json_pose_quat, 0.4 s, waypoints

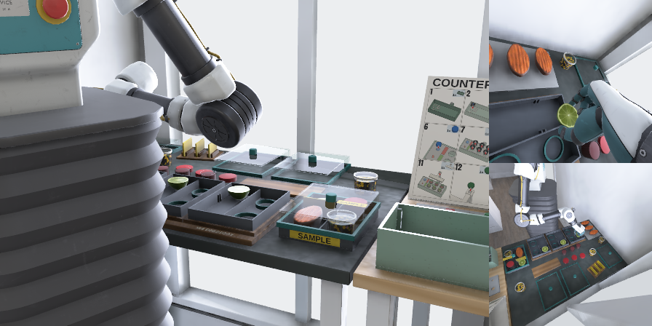R 338 -354 83, 0 0 -100, 94 -34 0, 26, tips 15 18 125, 15 74 126, 6 43 73, -10 41 64, -21 39 59. Base. Camera -838 241 439, 74 -61 -28, -64 -77 -2
{"arm": {"position": [0.338, -0.354, 0.083], "rotation": [0.000, 0.819, 0.574, 0.002], "gripper": 0.026, "thumb": [0.015, 0.018, 0.125], "index": [0.015, 0.074, 0.126], "middle": [0.006, 0.043, 0.073], "ring": [-0.010, 0.041, 0.064], "little": [-0.021, 0.039, 0.059]}, "base": [0.000, 0.000, 0.000]}

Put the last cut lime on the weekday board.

{"arm": {"rotation": [0.001, 0.819, 0.574, 0.002], "gripper": 0.022, "thumb": [0.015, 0.021, 0.124], "index": [0.015, 0.071, 0.125], "middle": [0.006, 0.044, 0.072], "ring": [-0.010, 0.041, 0.063], "little": [-0.021, 0.040, 0.058]}, "base": [0.000, -0.007, 0.052]}
